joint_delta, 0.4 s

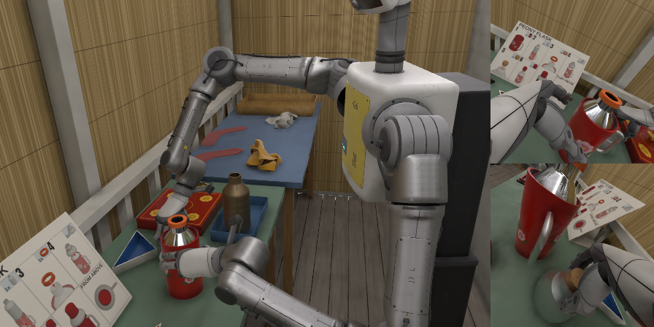R joints 93 38 -129 86 -147 2 -101, 628 -130 64, 0 0 -100, 65 76 0, 54, tips 13 14 134, 26 84 135, 7 85 135, -11 44 64. L joints 2 25 -13 116 -141 45 -122, 544 82 161, 24 -82 -51, -96 -29 1, 104, tips 9 10 133, 26 -112 135, 7 -113 135, -11 -43 71. Torso joints 778. Base. Camera 366 926 773, 3 -92 -39, -100 -1 -4

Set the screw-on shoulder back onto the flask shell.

R500498499498500499501485t503537491i498481497m499480495r500502496 L417439483424487282495500t500500500i500500500m500500500r500500500 B500500500
